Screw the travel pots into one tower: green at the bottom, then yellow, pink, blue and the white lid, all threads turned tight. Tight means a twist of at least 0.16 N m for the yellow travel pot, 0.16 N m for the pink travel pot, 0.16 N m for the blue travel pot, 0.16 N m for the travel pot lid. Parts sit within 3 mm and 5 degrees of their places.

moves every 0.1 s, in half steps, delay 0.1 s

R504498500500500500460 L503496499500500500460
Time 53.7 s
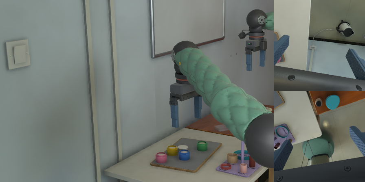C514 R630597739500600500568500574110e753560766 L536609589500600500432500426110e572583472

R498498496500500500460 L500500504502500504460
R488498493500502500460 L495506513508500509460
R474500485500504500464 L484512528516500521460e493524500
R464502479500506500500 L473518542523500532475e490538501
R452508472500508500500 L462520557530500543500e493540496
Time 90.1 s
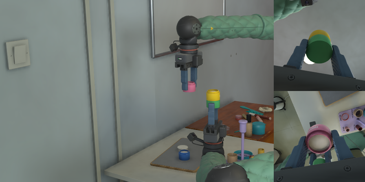C514 R546591638499600500558500581046e656549702 L562600618500400500459500409044e554621497

R569458413500418500500e491498483 L504494500500568500500
R558486428498428499500e487510490 L504496500500558500500
R542510452498444499500 L504496500499542502500
R522526478499464497500 L502498501499528502500
R509524492498482499500 L502496501500514500500
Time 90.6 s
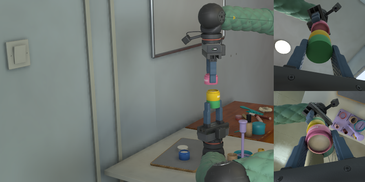C514 R561583619499600500494500600046e656547701 L562600618500400500418500443044e553619497

R504510498500494500500
hold
L505496499
hold
hold
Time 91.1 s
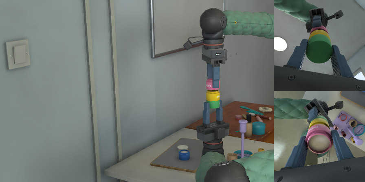C514 R562587618500600500486500599046e655549702 L562600618500400500414500448044e554619497

hold
hold
hold
R504504500
R504512500
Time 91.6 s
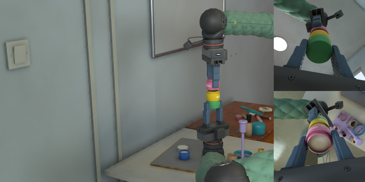C514 R562587618500600500486500599046e655549702 L562600618500400500414500448044e554619497

R502514501
R502510501
R502506501500508500500 L503494499500494500500
R504502500500518500500 L504492500502482501500
R504500500500544500500 L504490500502456501500
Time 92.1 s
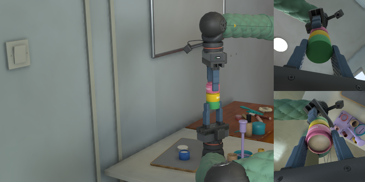C514 R562589618500600500489500599046e655551703 L562601618500400500416500446044e554619497

R503500499502572501500e503480483 L503490499500428500500e498502503
R503500499500596500500 L503492499500406500500e499504502
R504500498500610500500 L504492498499392502500e501506503
R503500499500618500500 L504492500500384500500e499506502
R503498499500618500500 L503492499500382500500e500508504
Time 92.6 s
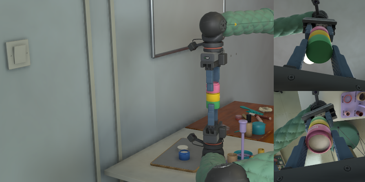C514 R562589617500600500558500581046e658543700 L562601618500400500474500403044e554620497

R502500501500620500500 L503494502500382500500e499510502
R502500501501618503500 L502494501499382502500
R503500499502618501500e511458460 L504494500499382502500e498508503
R503500499500618500500 L504494500500382500500
R503498499500618500500e510460450 L504492500500384500500
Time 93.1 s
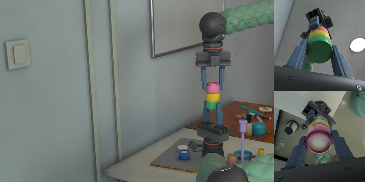C514 R562590618500600500600500490046e664531694 L562601618500400500570500429044e554622496

R502500501502616501500 L503494499500384500500e500508500
R503500499502618501500 L503494499499382502500
R502500501500618500500e509464445 L504494500499382502500e498504503
R503500502500616500500 L503494502500384500500
R503498502500618500500 L503492502502382501500
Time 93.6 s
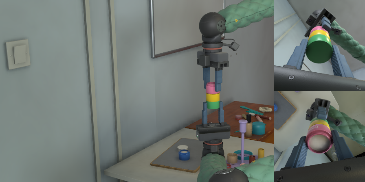C514 R561590618500600499543499410046e670518683 L562601618499400501597500523044e555623496

R504500500500618500500e509468429 L504494500501380503500e500508504
R504500500500618500500 L504494500501380503500
R504498500500614500500 L504492500502386501500e498504503
R503498502500608500500e494492450 L503494499500394500500e501506503
R503500502500600500500e485506478 L503494499500400500500
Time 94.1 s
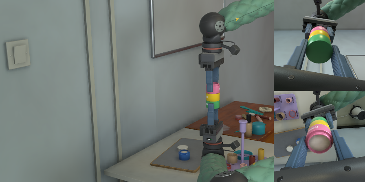C514 R562590618500600500445500417046e677507666 L562600618500400500530500595044e555625496

R503502502500594500500e477520508 L503496502500406500500
R503500502500588500500e475522515 L503494502502410501500
R503500502500574500500e475526520 L503494502500426500500
R504498500500552500500 L503494499499448502500
R504498500500532500500 L504494498499468502500
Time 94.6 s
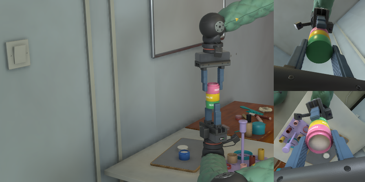C514 R562590618500600500403500476046e677507666 L562600618500400500458500591044e555626496

hold
R504498500
hold
hold
hold
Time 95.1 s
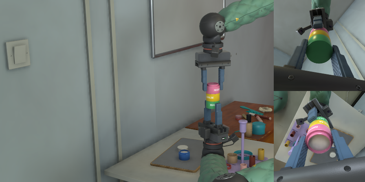C514 R562590618500600500401500485046e678507666 L562600618500400501450500587044e555626495

hold
L504492498
hold
L504492500
hold
hold
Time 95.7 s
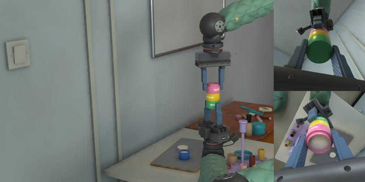C514 R562590618500600500401500485046e678507666 L562600618500400501450500587044e555626495

R503500499500510500500 L503494499502490501500
R503500499500518500500 L503494499502482501500
R504500500500516500500 L503494499500484500500
L504492500500492500500
R503498502
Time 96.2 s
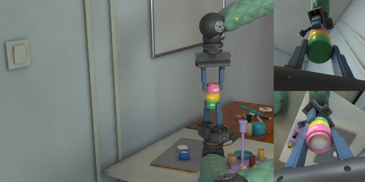C514 R562590618500600500400500492046e678506664 L562600618500400500444500583044e555627495

hold
R504498500500500500500 L503494499
hold
hold
hold
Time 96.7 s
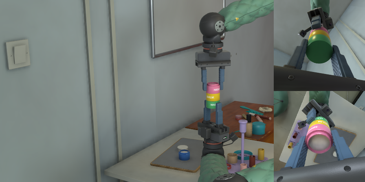C514 R562590618500600500400500492046e678506664 L562600618500400500443500582044e555627495

R504498500500502500516
hold
hold
hold
R502494501
R502480501500496500500
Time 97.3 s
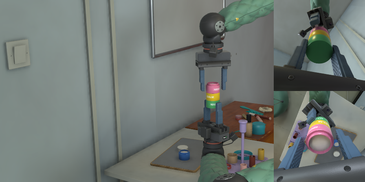C514 R562590618500600500400500492062e678506664 L562600618500400500443500582044e555627495

R502462501500488500500
R499444513500474500500
R495438532500458500500
R484456567500446500500 L503496502500508500500
R474484601500438500500 L503496502500518500500
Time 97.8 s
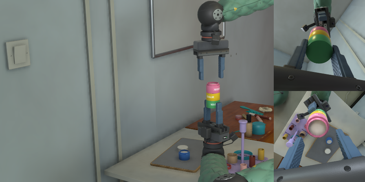C514 R560579624500600500406500466062e678508672 L562600618500400500444500583044e555627496

R467520620500434500500e460564585 L502498501500536500500
R466546622499434502500e459570583 L502498501500554500500
R468570615500430500500 L504496498500576500500
R470584607502430501500 L505494499500588500500e498498503
R472596595502432501500 L503494499502594501500
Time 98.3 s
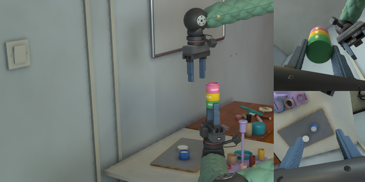C514 R551590651501600499437500422062e673520690 L562600618500400500485500599044e555627495

R476608588501432503500 L503494499502598501500e495492509
R480618578500432500500 L503496499500600500500
R484624567500432500500 L504496500500598500500
R486626552500432500500e460598544 L504496500500596500500e496498507
R490634545501432503500 L503496499500598500500
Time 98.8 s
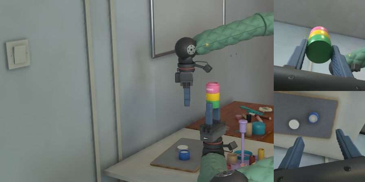C514 R544623673501600500499500400062e664545712 L562600618500400500572500570044e555625496

R493634533501432503500 L503494499500596500500
R497640526500432500500 L503496499500598500500e497500505
R498628515500438500500 L504496500500588500500
R499620509500444500500e468590511 L504496500500578500500
R501588503501458503500 L504496500500556500500
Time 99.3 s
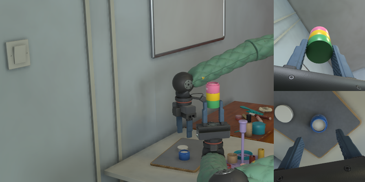C514 R543657679501600500552499415062e659567720 L562600618500400500600500498044e555624496

R503562499501474503500 L503494499502538501500
R504530500500488500500 L503496499502518501500
R503510502500496500500 L504496500500508500500
hold
hold
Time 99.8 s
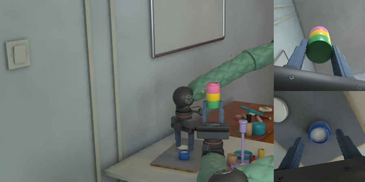C514 R543666679500600500563500422062e657572721 L562600618500400500598500480044e555624496

hold
R503496499
hold
R502494497 L502496501
hold
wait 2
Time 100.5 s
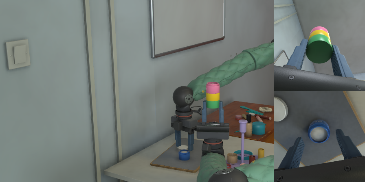C514 R542666679500600500563500422062e657572721 L562600618500400500598500480044e555624496

R502506501500500500495
R500518500
R498530499
R500534500
R503532499
R504522500 L504496500
